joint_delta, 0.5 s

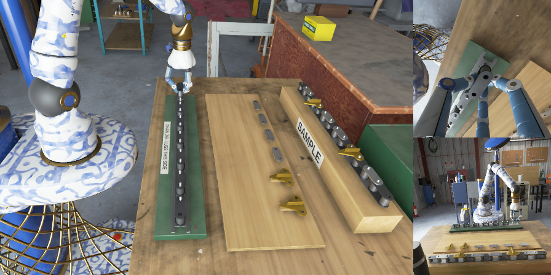R joints -56 16 -19 114 8 51 32, 364 259 69, -1 1 -100, 100 1 -1, 8, tips 0 -15 146, 8 7 143, -8 7 143. Torso joints 503. Base. Camera 382 -628 533, 7 79 -60, 100 -5 5

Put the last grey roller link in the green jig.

R504513504509506479495492t500506498i499496499m501497499 B500500500
